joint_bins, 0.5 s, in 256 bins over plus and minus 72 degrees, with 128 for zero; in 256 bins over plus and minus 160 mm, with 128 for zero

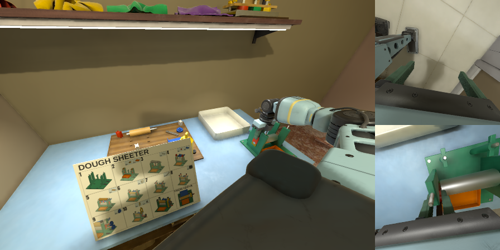R joints 81 86 -86 65 96 -74 -7, 334 -720 940, 0 0 -100, -26 -97 0, 20. L joints -6 16 -26 39 -160 18 -170, 14 323 417, -1 0 -100, 2 100 0, 110. Torso joints 501. Base. Camera 107 -49 1442, 67 -46 -59, -57 -82 0

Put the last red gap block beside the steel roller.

129 128 129 128 128 127 128 81 128 128 128 128 128 128 128 255 128 128 128 128
